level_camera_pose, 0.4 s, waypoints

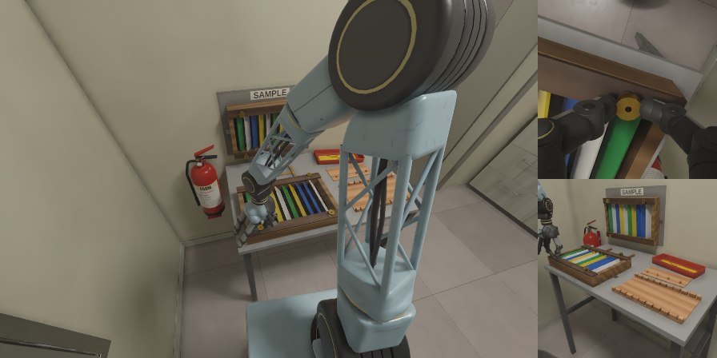R -33 708 442, -1 100 0, -86 0 -50, 20, tips 0 -22 175, 30 108 170, 0 21 177, -30 97 176. Base. Camera 797, 0 70 71, 100 0 0
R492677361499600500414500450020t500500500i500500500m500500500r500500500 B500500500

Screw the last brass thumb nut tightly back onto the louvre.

R492676360499600500409500459018t500499500
